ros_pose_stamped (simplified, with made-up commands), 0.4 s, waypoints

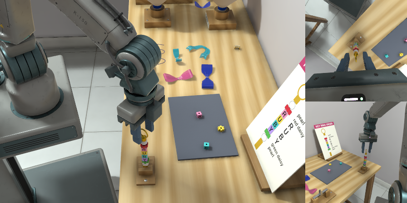R 306 -350 161, 0 0 -100, 83 56 1, 37. Camera 166 -871 798, 21 68 -70, 95 -32 -2
pose: {position: {x: 0.3062, y: -0.3499, z: 0.1613}, orientation: {x: 0.471, y: 0.882, z: 0.003, w: 0.001}}
gripper: {position: 0.0367}

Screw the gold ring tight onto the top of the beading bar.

pose: {position: {x: 0.3065, y: -0.3498, z: 0.1611}, orientation: {x: 0.475, y: 0.880, z: 0.003, w: 0.001}}
gripper: {position: 0.0000}
